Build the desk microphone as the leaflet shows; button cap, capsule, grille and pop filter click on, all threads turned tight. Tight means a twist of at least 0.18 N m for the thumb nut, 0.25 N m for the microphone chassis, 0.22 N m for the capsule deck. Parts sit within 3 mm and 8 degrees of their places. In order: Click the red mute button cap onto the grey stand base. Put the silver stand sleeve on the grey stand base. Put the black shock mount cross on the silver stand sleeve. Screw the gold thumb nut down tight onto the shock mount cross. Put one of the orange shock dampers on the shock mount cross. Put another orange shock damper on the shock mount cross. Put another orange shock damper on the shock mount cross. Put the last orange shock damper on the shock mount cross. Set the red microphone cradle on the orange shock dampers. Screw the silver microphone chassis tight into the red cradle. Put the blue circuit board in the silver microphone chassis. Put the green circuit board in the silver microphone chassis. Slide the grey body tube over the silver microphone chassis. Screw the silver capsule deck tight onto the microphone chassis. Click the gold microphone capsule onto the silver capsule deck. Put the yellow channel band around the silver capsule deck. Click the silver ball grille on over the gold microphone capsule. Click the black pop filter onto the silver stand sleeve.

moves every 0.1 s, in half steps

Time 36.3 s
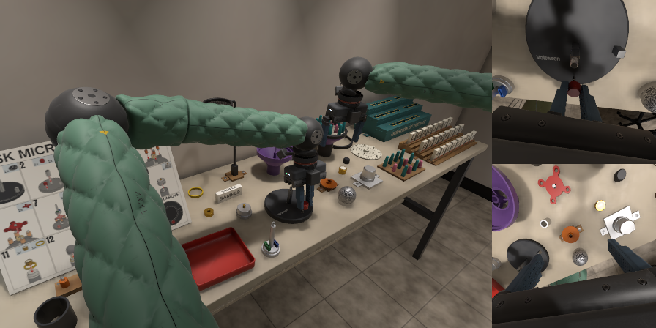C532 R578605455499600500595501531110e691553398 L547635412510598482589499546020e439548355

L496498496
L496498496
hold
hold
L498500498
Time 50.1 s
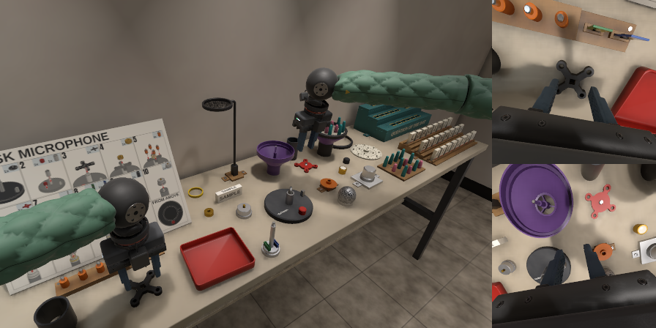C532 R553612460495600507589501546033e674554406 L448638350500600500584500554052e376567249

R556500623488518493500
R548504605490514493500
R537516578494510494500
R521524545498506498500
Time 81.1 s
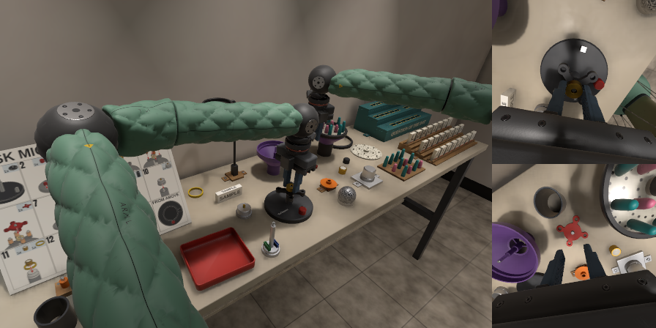C532 R563618482500600500593500537033e668558409 L538628423500600500556500417027e434555354

L500498498500614498500
L500498498500614500500e501536510
L500498498500614500500
L500498498500616500500e503532510
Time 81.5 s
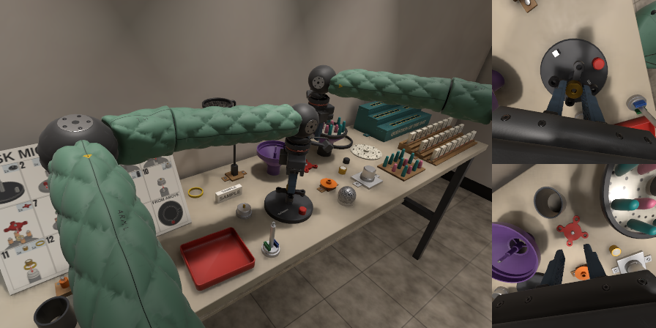C532 R563618482500600500593500537033e668558409 L538628423500600500476500403027e433560354

L500498498498614500500
L500498498498614500500e502528508
L500498498500614500500
L500498498500616500500e502528508
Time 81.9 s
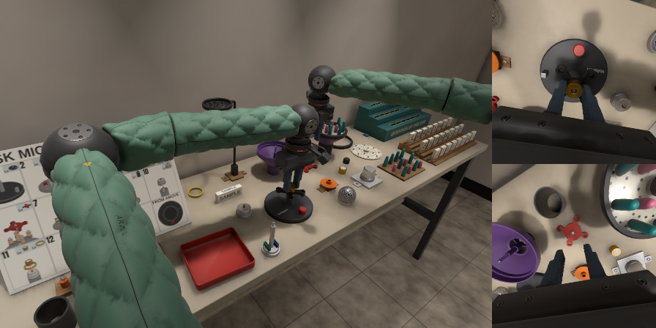C532 R563618482500600500593500537033e668558409 L538628423500600500411500454027e432564355

L500498498500614500500
L500498500500616500500e504526508
L500498500500614500500
L500498500500610498500e502524506
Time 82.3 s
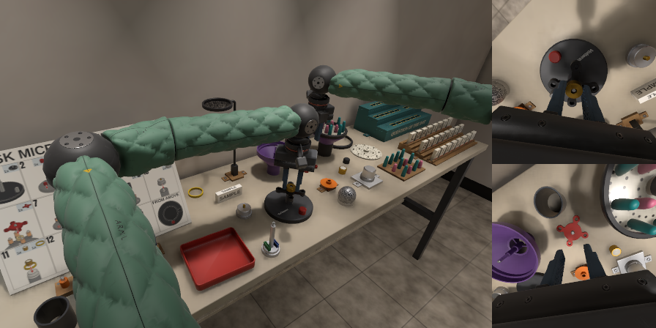C532 R563618482500600500593500537033e668558409 L538628423499600500407499536027e432568355

L500498500500590498500
L500498500500564498500
L500498500500534498500
L500498498500512498500
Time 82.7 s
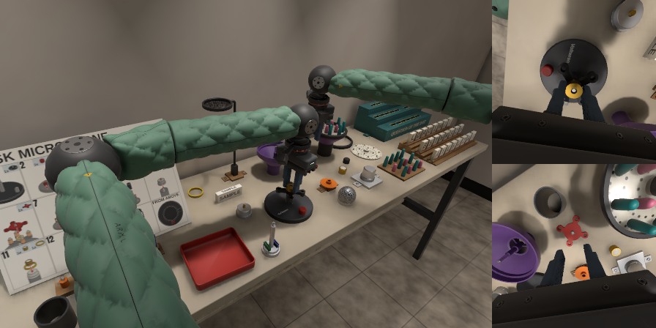C532 R563618482500600500593500537033e668558410 L538628423500600500435500576027e432570355

hold
hold
L500498498500498500513
hold
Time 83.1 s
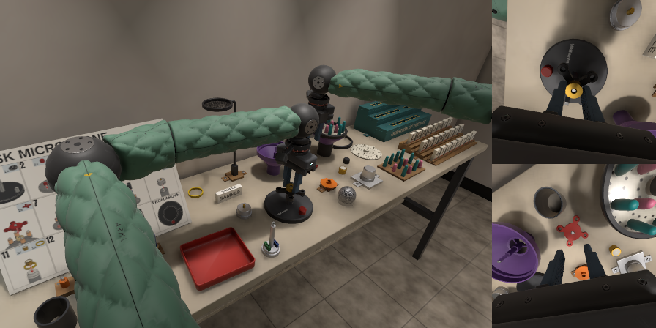C532 R563618482500600500593500537033e668557410 L538628423499600500436499577035e432570355

hold
L500498498500500498500
L498496498500488498500
L498496498500464500500e506498504
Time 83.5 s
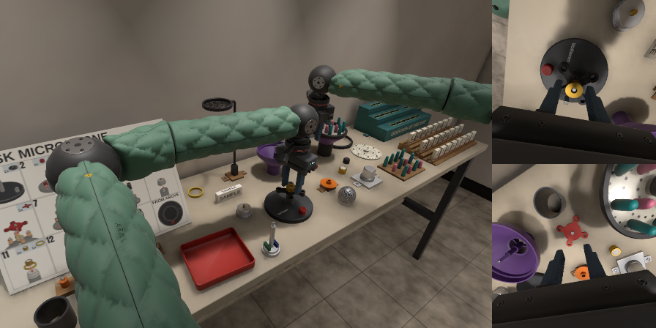C532 R563618482500600500593500537033e668557410 L538628424500600500433500575040e432570355

L500496498500436500500
L500496498500408500500
L500496498500392500500e506494504
L498496498500386500500
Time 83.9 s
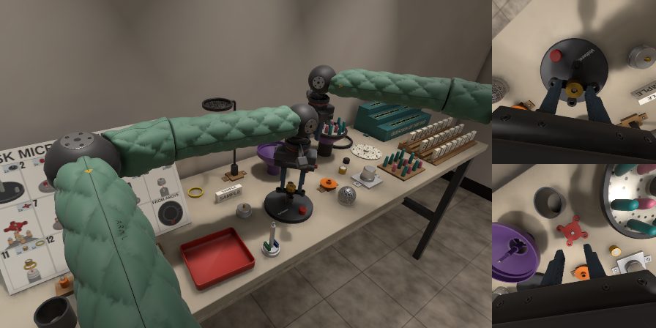C532 R563618482500600500593500537033e668558409 L538628424500600500401500513040e432568355

L500496496502384502500e508488504
L498500496500384502500
L500496498500386500500e508490504
L498496498500384500500
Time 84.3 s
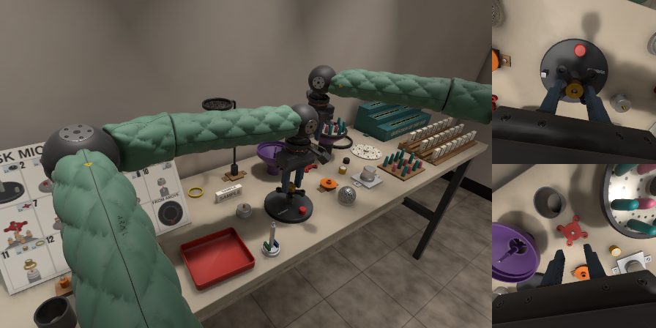C532 R563618482500600500593500537033e668558409 L538628424500600500424500434040e432564355

L500496498500384500500e508488504
L500498498500386500500
L498496498502386500500e510486503
L498498496500386500500
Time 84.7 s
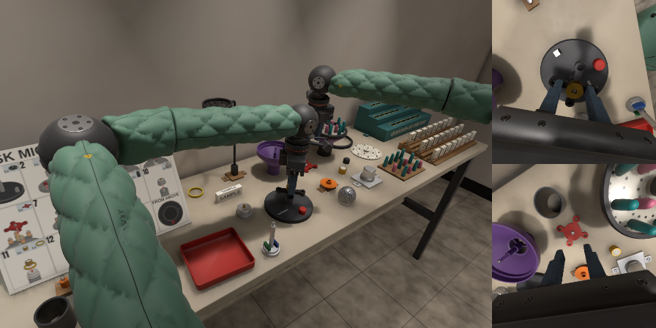C532 R563618482500600500593500537033e668558409 L538628424500600500499500400040e433559354

L500496496500386500500e510486503
L500498498500386500500
L500496498500384500500e512482503
L498496498500388500500
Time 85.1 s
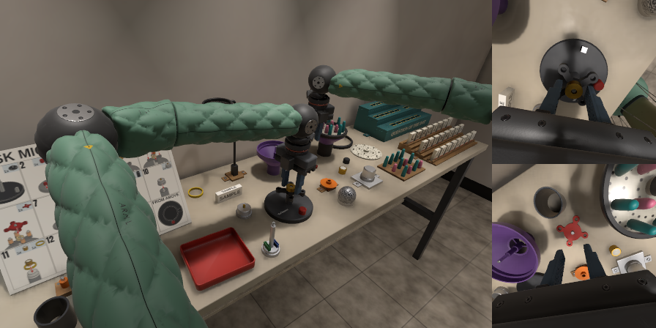C532 R563618482500600500593500537033e668558409 L538628424500600500574500433040e434554353

L500496498500386500500e512484503
L500496498500386500500
L498498498500386500500e514482503
L500496498500386500500
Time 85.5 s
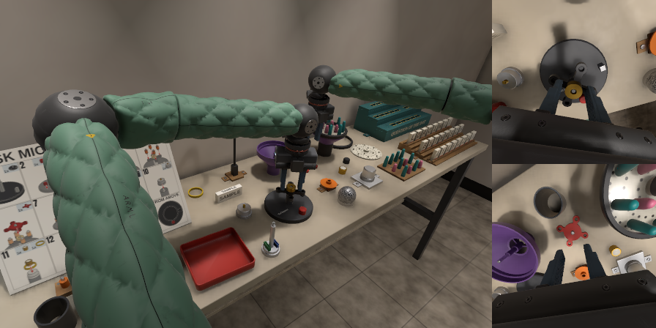C532 R563618482500600500593500537033e668558409 L538628424500600500600500509040e436549353

L500496496500386500500e516480503
L498496496500384500500
L498496498500398500500e516480503
L498496498500420500500
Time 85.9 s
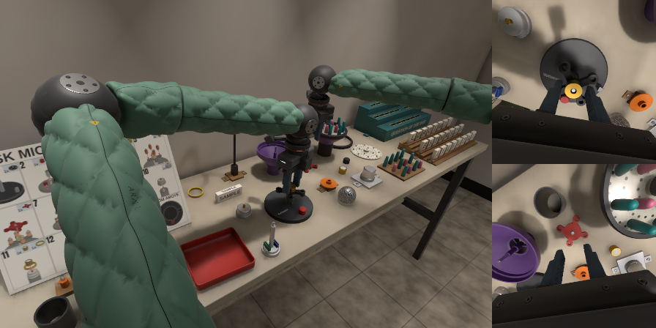C532 R563618482500600500593500537033e668558409 L538628424500600500564500577040e438542352

L500496498500450500460
L500498496500478500500
hold
hold
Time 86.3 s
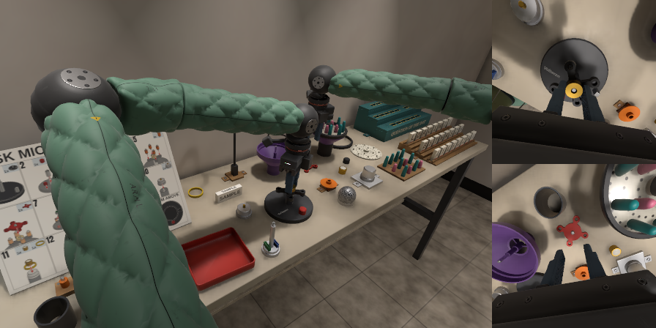C532 R563618482500600500593500537033e668558410 L538628423500600499551500586027e439540351

hold
hold
L500498498502512500500
L500498498502534500500
L500498498500564500500e497530510
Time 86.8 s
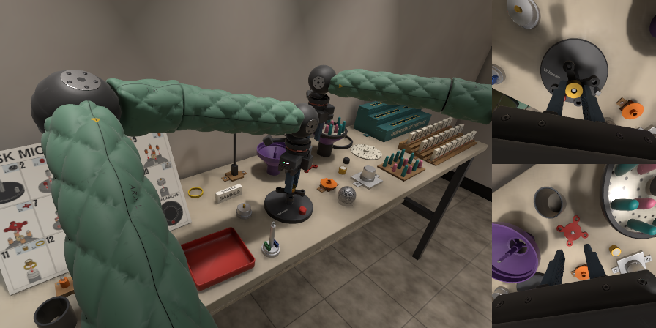C532 R563618482500600500593500537033e668558410 L538628423500600500560500580027e438541352

L500498498500592500500
L500498498500608498500e493542512
L500498498500614498500
L500498498500616498500e495544512
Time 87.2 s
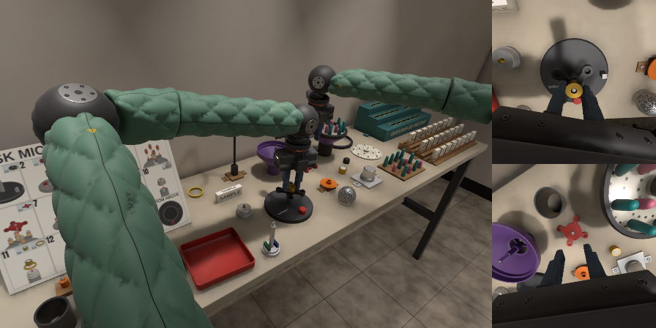C532 R563618482500600500593500537033e668558409 L538628423500600500598500519027e436547353

L500498500500618498500
L500498500500614498500e497542512
L500498500500614498500
L500498498500616498500e497540510
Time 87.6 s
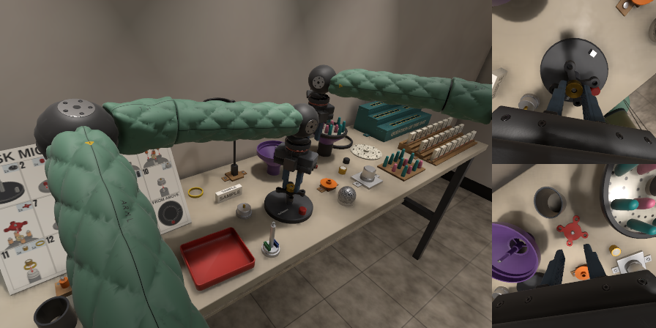C532 R563618482500600500593500537033e668557409 L538628423499600500579500438027e434553354

L500498498500614498500
L500498498500616498500e498534508
L500498498500614498500
L500498498500616498500e503532510
